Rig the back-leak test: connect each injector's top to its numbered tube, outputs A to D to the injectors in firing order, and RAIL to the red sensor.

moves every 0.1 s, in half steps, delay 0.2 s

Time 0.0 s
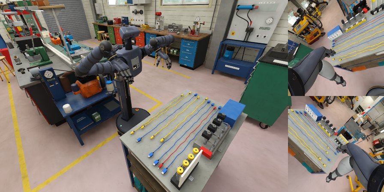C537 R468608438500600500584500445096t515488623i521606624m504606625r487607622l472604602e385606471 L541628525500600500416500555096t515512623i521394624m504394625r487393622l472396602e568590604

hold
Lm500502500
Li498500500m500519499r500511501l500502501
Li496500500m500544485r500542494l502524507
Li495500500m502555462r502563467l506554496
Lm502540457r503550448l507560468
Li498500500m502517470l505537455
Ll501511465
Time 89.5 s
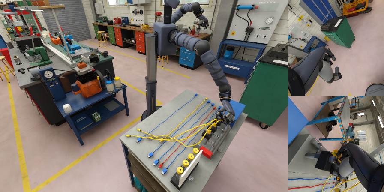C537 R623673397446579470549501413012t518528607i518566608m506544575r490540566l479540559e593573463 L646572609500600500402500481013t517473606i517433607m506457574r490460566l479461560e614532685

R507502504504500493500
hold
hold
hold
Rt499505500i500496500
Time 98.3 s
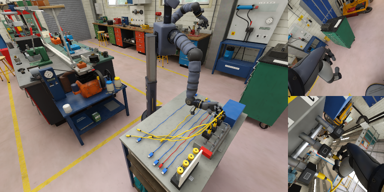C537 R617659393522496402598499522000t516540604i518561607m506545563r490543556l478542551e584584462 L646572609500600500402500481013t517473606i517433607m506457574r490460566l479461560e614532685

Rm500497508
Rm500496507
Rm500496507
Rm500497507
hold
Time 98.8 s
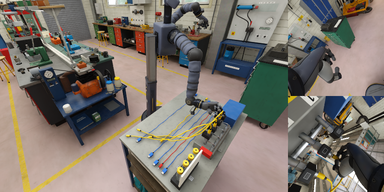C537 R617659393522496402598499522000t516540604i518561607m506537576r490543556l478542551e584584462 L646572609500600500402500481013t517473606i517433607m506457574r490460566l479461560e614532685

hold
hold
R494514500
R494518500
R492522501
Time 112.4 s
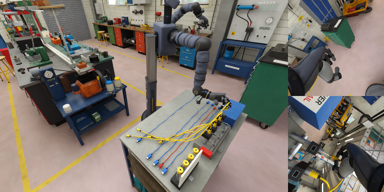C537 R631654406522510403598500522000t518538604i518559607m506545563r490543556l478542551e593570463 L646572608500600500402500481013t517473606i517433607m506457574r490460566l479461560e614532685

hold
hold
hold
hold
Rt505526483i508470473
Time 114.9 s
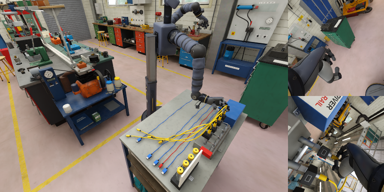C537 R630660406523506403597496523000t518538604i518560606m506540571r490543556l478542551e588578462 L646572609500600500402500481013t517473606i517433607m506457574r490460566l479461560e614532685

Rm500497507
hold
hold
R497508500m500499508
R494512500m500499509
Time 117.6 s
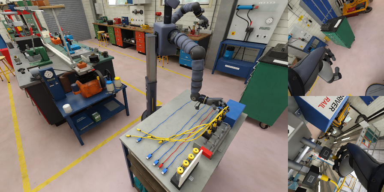C537 R630661406523504403597495523000t517540606i518562608m505532589r490543556l478542551e587580462 L646572608500600500402500481013t517473606i517433607m506457574r490460566l479461560e614532685

Rt504519487i506471478m501501499
Rt501508496i502487494m500501499
Rt500499500i500501500m500500501
Rt500499500i500503500
Rt501498499i500504499
Rt501497499i500503499
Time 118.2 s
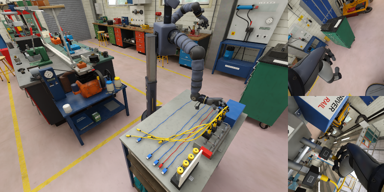C537 R630661406523504403597495523000t517538607i518563609m505532589r490543556l478542551e587581462 L646572609500600500402500481013t517473606i517433607m506457574r490460566l479461560e614532685

Rt500492500i499503500m500504492r500498503l500499501
Rt500493501i499501500m501506489r500498506l501497503
Ri500498500m501508490r500498506l501497504
Rm501506494r500500503l501499505
Rr500500502
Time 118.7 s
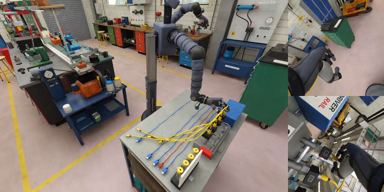C537 R630661406523504403597495523007t517530606i517567608m506537580r490540560l478540553e587581462 L646572609500600500402500481013t517473606i517433607m506457574r490460566l479461560e614532685

R498498506501500499500m500501500r500500502l501500503
R495494514m500501499r500500502l500500502
R493490526504502498500r500500502l500500502
R494490537507504498500r500500502
R493492550514508496500m500501499
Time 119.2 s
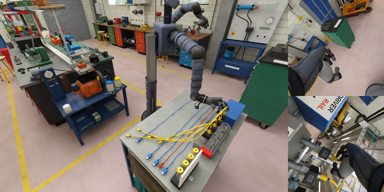C537 R629660408523505403597494523009t517529607i518565608m506542576r490540564l478539559e588579462 L646572608500600500402500481013t517473606i517433607m506457574r490460566l479461560e614532685

R492496560522512496500
R497506567534516492500
R503516569540520490500
R506524572547524489500
R506528575552526487500
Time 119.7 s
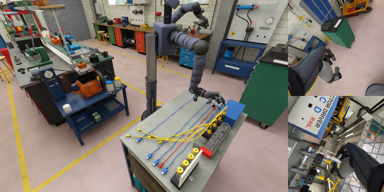C537 R628660421515521403598487513010t517529607i518565608m506543574r490540566l478539560e592572463 L646572609500600500402500481013t517473606i517433607m506457574r490460566l479461560e614532685

R506528575553526488500
R506530572553526488500
R509532569554526487500
R513534567554526487500
R521536564553526488500e504496501
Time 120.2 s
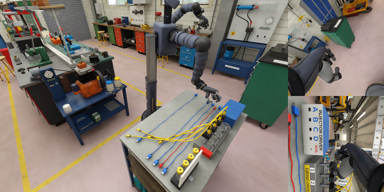C537 R629669442499563422595478481010t517529607i518565608m506543574r490540566l478539560e593567464 L646572609500600500402500481013t517473606i517433607m506457574r490460566l479461560e614532685

R528538559553526488500
R532542555554526487500
R536542553554526487500
R538544547552524487500
R539544540547522489500
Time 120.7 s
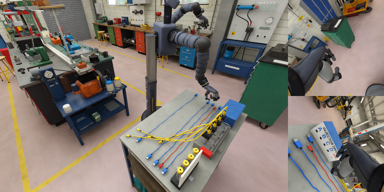C537 R635681460494593463584485448010t517529607i518565608m506543574r490540566l478539560e593568463 L646572609500600500402500481013t517473606i517433607m506457574r490460566l479461560e614532685

R537546525540520490500
R537546506534516492500
R533542489522510496500
R527536478514506496500
R521526479
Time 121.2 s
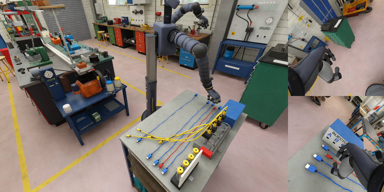C537 R645694470501600504571503429010t517529607i518565608m506543574r490540566l478539560e590578462 L646572609500600500402500481013t517473606i517433607m506457574r490460566l479461560e614532685

R513516485504502498500
R507508493
hold
hold
hold
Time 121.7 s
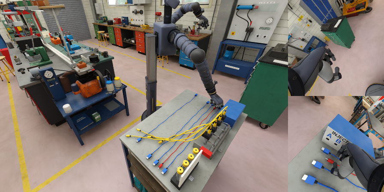C537 R650700466503599512568507427010t517529607i518565608m506543574r490540566l478539560e588585463 L646572608500600500402500481013t517473606i517433607m506457574r490460566l479461560e614532685

R500506500499500499500
R497514500497502497500
R497524500497502497500
R497532500497502497500
R500532500497502497500
R500530500
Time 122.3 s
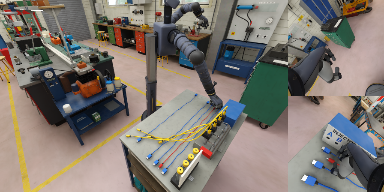C537 R650703466504599511568505427010t517529607i518565608m506543574r490540566l478539560e587589463 L646572609500600500402500481013t517473606i517433607m506457574r490460566l479461560e614532685

R499522501
R499514501
hold
R499504501
hold
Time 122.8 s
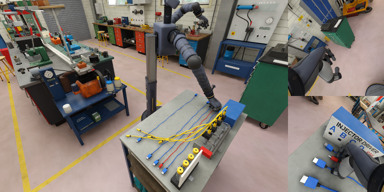C537 R650710466505599509567503426009t517529607i518564608m506543574r490540566l478539560e586597464 L646572609500600500402500481013t517473606i517433607m506457574r490460566l479461560e614532685

R499504501500500500500i499500500
hold
hold
Rt500504500i500496501
Rt500505500
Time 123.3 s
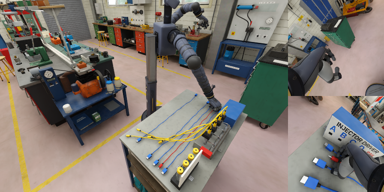C537 R650710466506599509567502426009t517529607i518564607m506543574r490540566l478539560e586597465 L646572609500600500402500481013t517473606i517433607m506457574r490460566l479461560e614532685

Ri501495500
Ri501495500
Ri501495500
Rt501503497i501494497
Rt502518488i503482488m500500497r500500498l501500498
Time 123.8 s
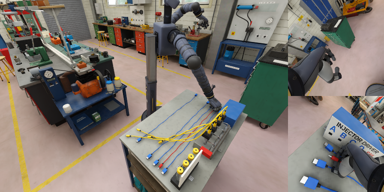C537 R651710466506599509567502426003t517534607i518560608m506543574r490540566l478539560e586597465 L646572609500600500402500481013t517473606i517433607m506457574r490460566l479461560e614532685

Rt504529478i506473478r500500497
Rt505531476i507472476m500500497r500500497l501500497
Rt505530478i506472477m500500497r500500497
Rm500500497r500500497l501500498
Rm500500497r500500497l500500498
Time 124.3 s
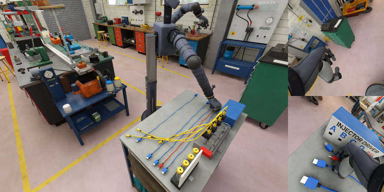C537 R650710466506599509567503426000t517537604i519558606m506543571r490540563l479539557e586597465 L646572609500600500402500481013t517473606i517433607m506457574r490460566l479461560e614532685

Rm500500497r500500497l500500498
R499502499
R497496500500502500500i507470476m500500497r500501497l500501498
R496488502500504500500
R490478505500506500500
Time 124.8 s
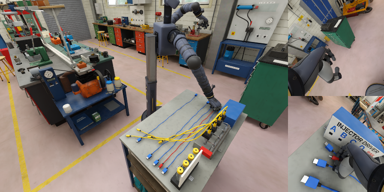C537 R650710467506599509567503426000t516538604i519559607m506543566r490540559l479540554e586597464 L646572609500600500402500481013t517473606i517433607m506457574r490460566l479461560e614532685

R488466508500510500500m500501498r500501499l500501498
R482460503499520501500
R476460497499530501500
R470468489500540500500m500501499r499501499
R465476482500550500500
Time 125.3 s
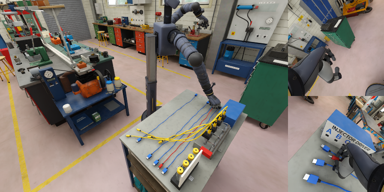C537 R648703467507599508560502420000t516539604i519559607m506544563r490541557l478541551e587590463 L646572608500600500402500481013t517473606i517433607m506457574r490460566l479461560e614532685

R463482475499556501500
R461486471499560501500
R460492473499560501500
R460496473499560501500
R463500473499560501500
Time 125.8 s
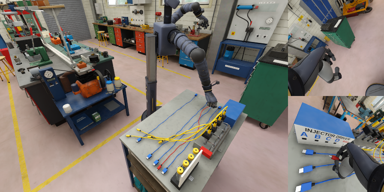C537 R637696461509600503511502401000t516539604i519559607m506545562r490542556l478541551e588584462 L646572609500600500402500481013t517473606i517433607m506457574r490460566l479461560e614532685

R466504472499560501500
R475510470499560501500
R488514468499560501500
R501518472499556501500
R513518474497548500500
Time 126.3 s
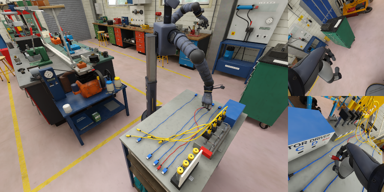C537 R629698453508600497456501410000t516539604i519559607m506545562r490542556l478541551e587590463 L646572609500600500402500481013t517473606i517433607m506457574r490460566l479461560e614532685

R518516476497534500500
R517512481500524500500
R512506487500514500500
R508502491
hold
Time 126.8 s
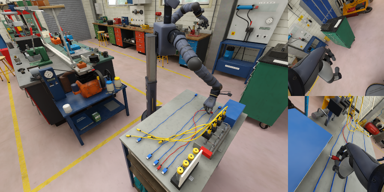C537 R632702447506600493428500431000t516539604i519559607m506545562r490542556l478541551e588601466 L646572609500600500402500481013t517473606i517433607m506457574r490460566l479461560e614532685

hold
hold
hold
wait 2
R505500497500508500500
R509500492499516499500
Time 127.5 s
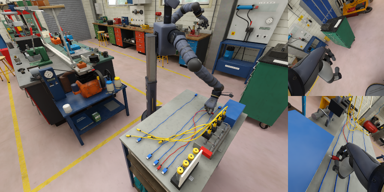C537 R633702446506600493427499432000t516539604i519559607m506545562r490542556l478541551e588603467 L646572609500600500402500481013t517473606i517433607m506457574r490460566l479461560e614532685

R514502491500518497500
R511502491501516499500
R507500495500510500500
hold
hold
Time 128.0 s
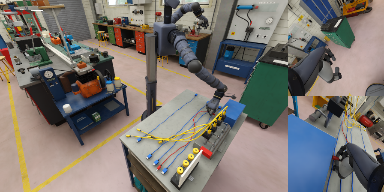C537 R635702444506600492418500442000t516539604i519559607m506545562r490542556l478541551e590607469 L646572608500600500402500481013t517473606i517433607m506457574r490460566l479461560e614532685

hold
R501500499
R503500497
R507500495
R508500494
R508500494
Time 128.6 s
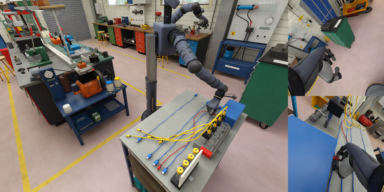C537 R636702443506599492418500442000t516539604i519559607m506545562r490542556l478541551e590608469 L646572609500600500402500481013t517473606i517433607m506457574r490460566l479461560e614532685

R507500495
hold
hold
hold
Ri507469475m499495505r500501500
